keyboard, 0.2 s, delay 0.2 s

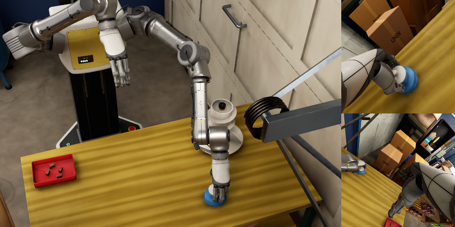R -159 1016 1225, 0 100 0, 33 0 -95, 104, tips 9 -10 133, 25 112 135, 7 113 135, -11 113 131. L 193 1498 1074, 1 100 0, -10 0 100, 44, tips 13 -18 134, 26 -79 135, 7 -78 135, -11 -43 68. Base. Camera 1544, 1 70 71, 100 -1 0

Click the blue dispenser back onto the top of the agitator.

L> r14 w2 x15 thumb 0 -1 -1 ring 0 -1 -3
